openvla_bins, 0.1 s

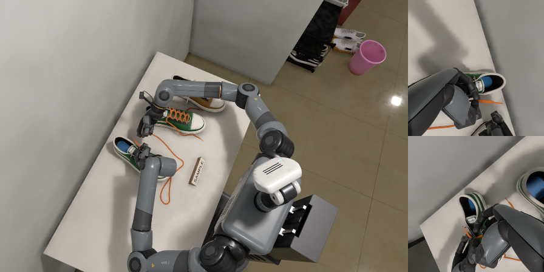R -263 9 1338, -24 96 -15, -42 3 91, 3, tips 17 32 108, 25 60 109, 6 44 75, -13 40 67. L -272 47 1358, -30 -72 63, 52 -68 -52, 0, tips 17 -39 108, 24 -51 110, 6 -45 63, -14 -43 56. Base. Camera 1452, 11 -34 -93

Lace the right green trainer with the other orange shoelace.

139 128 135 131 149 120 9 128 128 128 128 128 128 128 128 128 128 128 128 132 132 129 118 130 109 0 128 128 128 128 128 128 128 128 128 128 128 128 128 128 128
